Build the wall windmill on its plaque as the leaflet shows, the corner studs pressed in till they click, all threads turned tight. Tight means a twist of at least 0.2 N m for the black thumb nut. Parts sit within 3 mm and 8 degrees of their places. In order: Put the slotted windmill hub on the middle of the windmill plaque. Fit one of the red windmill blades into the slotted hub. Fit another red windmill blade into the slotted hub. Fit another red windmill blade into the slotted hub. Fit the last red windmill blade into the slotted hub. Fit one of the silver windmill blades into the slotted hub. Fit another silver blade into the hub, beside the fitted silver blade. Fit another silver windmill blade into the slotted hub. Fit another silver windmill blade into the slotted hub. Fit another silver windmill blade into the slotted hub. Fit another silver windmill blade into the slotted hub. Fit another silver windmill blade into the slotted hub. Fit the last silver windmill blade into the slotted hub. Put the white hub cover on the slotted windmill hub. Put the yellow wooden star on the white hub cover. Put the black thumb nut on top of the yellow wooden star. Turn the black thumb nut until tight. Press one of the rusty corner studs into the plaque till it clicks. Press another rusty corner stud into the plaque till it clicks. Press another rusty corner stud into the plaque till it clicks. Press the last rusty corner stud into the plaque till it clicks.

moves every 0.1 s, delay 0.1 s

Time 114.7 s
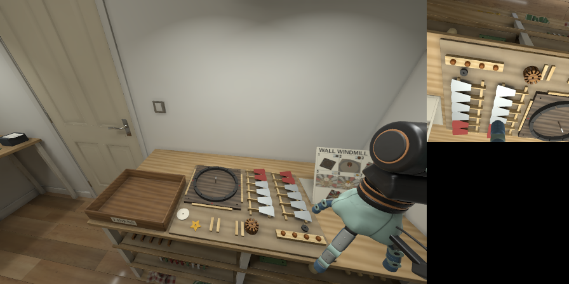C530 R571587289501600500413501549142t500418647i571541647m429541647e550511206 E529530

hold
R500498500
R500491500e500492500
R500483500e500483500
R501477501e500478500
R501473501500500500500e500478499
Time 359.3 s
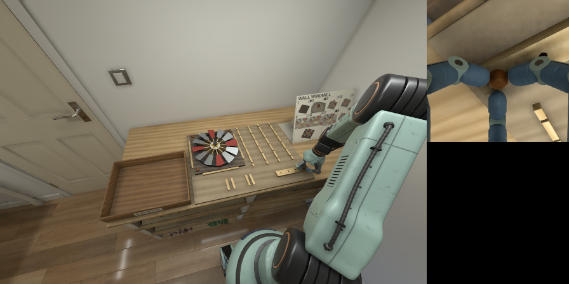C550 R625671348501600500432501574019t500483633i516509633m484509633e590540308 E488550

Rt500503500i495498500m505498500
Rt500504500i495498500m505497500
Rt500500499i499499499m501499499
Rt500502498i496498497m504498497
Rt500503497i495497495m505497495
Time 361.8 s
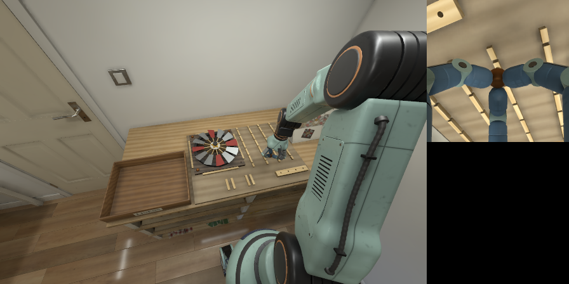C550 R569650355502600500421501561012t500486633i512507632m488507633e557521301 E488550

R442502507500495501500
R443506507500495501500
R452516506500496501500
R469533504500497501500
R484539503500498501500
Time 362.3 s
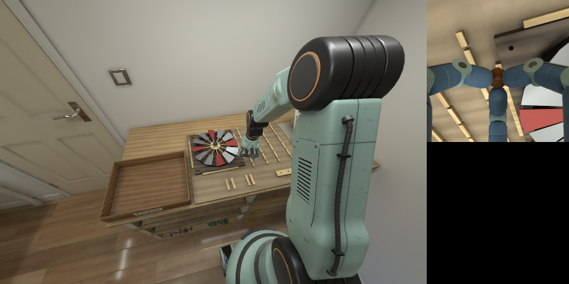C550 R543655359502600500416501555012t500486633i512507632m488507633e546523304 E488550

R495531502
R499518500
hold
hold
R501500500
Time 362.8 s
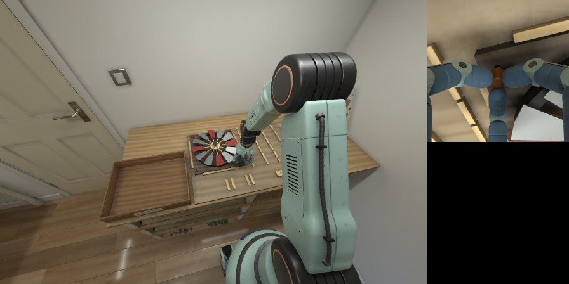C550 R540667359501600500416501554012t500486633i512507632m488507633e543531312 E488550

hold
hold
R500500501m505496496
R500500502
R500501502
R500502500i496497498
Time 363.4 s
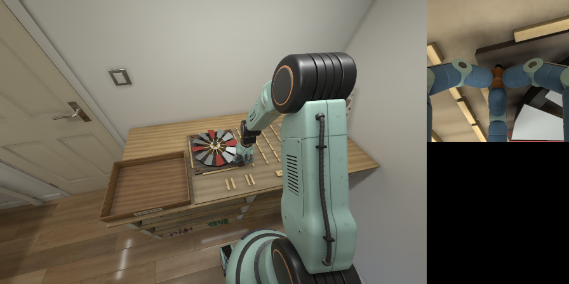C550 R540667359501600500416501554012t500486633i512507632m488507633e543531313 E488550

R500504500t500503498i497498498m504497497
R500506500
R500509500
R500511499
R500512499
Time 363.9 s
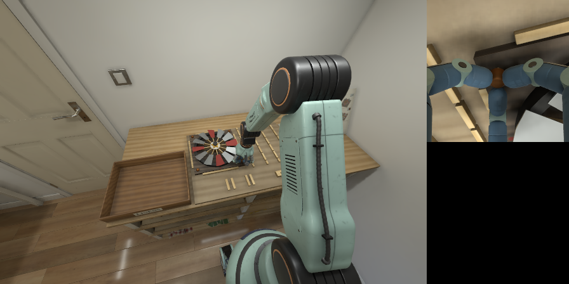C550 R540670359501600500416501554012t500486633i513507633m488507633e543533315 E488550

R500513500i496497497m504497497
R500515500t500504499i494497498m505497498
R501515500t500504499i493497498m506497498
R501515500
R500514500
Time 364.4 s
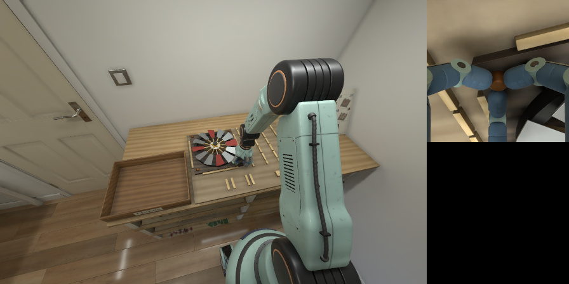C549 R540672360501600501416500554013t500485630i513507630m488507630e543534317 E488550

R500508500
R500498500
R500494500
R500491500
R500493500
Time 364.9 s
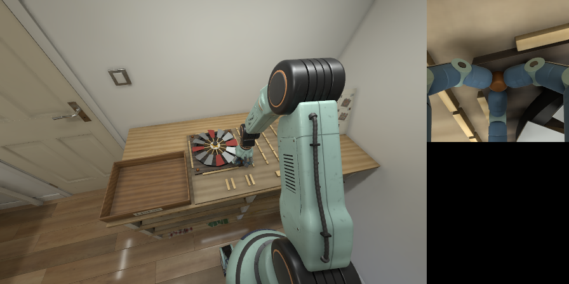C550 R540672359501600500416501554013t500486632i513507633m488507633e543534315 E488550

Ri494497496
Ri494496495m506496495
hold
Rt500502499i495497496m505497496
Rt500501500i498499499m502499499
R501499500t500498500i502501501m497502501
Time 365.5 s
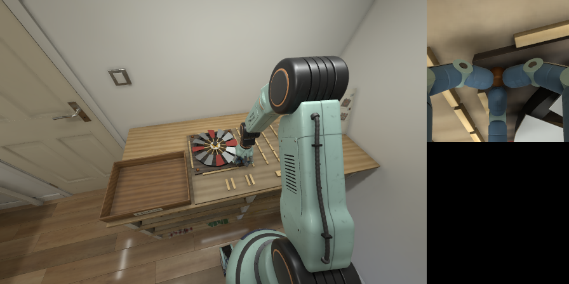C550 R540670359501600500416501554009t500487631i512506632m490506631e543533314 E488550

Rt500488501i512507502m487508502
Rt500480504i523514506m478513506
Rt500479509i523514511m477513511
Rt500482510
Ri507504506m492505506
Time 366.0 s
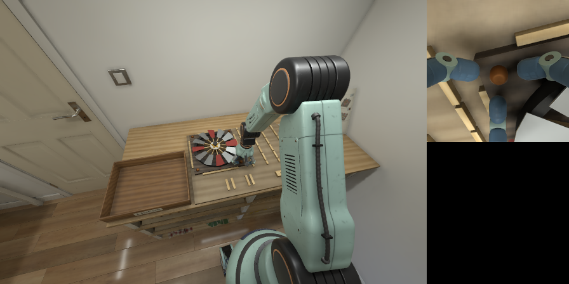C550 R540670359501600500416501554048t500470636i528516638m472516637e543533314 E488550

hold
Rt500499501i503501501
Ri503502501m498501501
Rt500499500
Ri504502501m497502501
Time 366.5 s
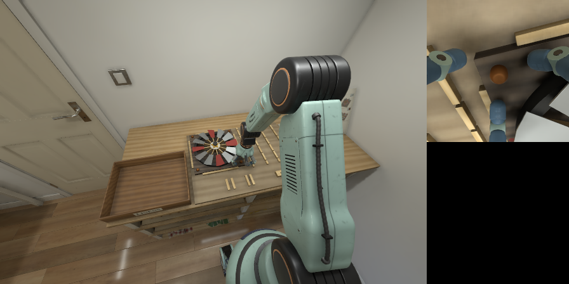C550 R540670359501600500416500554064t500459643i534520643m466520643e543533314 E488550

R499500500500500499500
R499498500i505502501
R500494500i504502501
R500489500i501500500m501500500
R500480500i498499500m501499500
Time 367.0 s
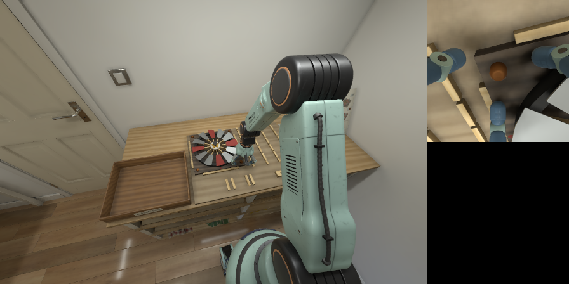C550 R540668359501600500416501554069t500459643i538522644m463521644e543532313 E488550

R502472499
R510462495
R520456490
R532461483
R542472479
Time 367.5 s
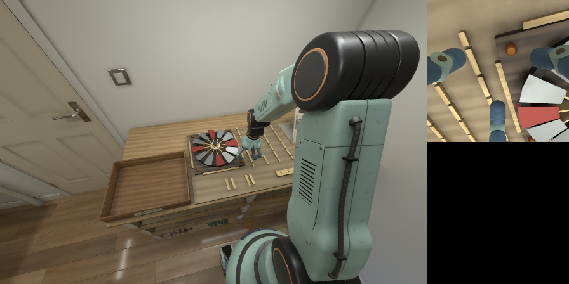C550 R547649356501600501416501554067t500459643i536521644m464521644e546521301 E488550

R547477478
R548479477
R546480477
R543481479
R531486485
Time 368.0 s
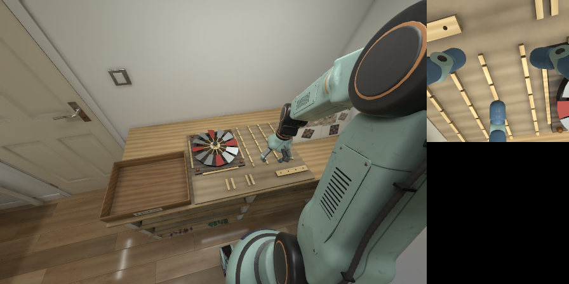C550 R571637344501600501416500554067t500459643i536521644m464521644e555512286 E488550

R520492491
R509497497
hold
hold
hold
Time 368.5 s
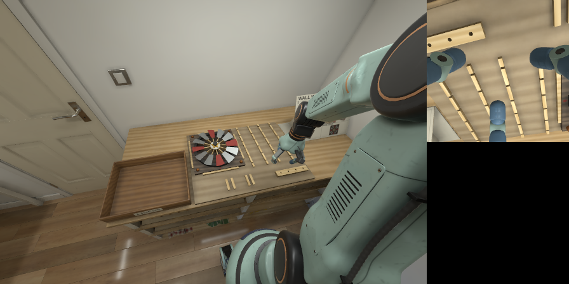C550 R579633340501600500416501554067t500459643i536521644m464521644e557510281 E488550

hold
R500500500
hold
hold
hold
